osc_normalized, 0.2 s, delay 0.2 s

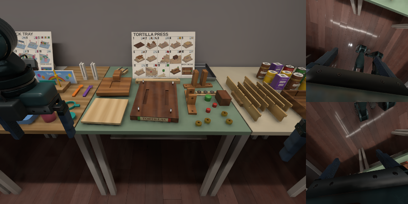R 320 -289 220, 1 0 -100, 17 99 0, 110. L 320 294 219, 0 1 -100, 18 -98 -1, 110. Base. Head 8 37. Camera 116 11 484, 80 11 -60, 13 -99 0

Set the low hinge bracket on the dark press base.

[0.000, 0.000, 0.083, 0.000, 0.000, 0.000, -1.00, 0.000, 0.000, 0.075, 0.000, 0.000, 0.000, -1.00, 0.000, 0.000, 0.000, 0.000, 0.000]
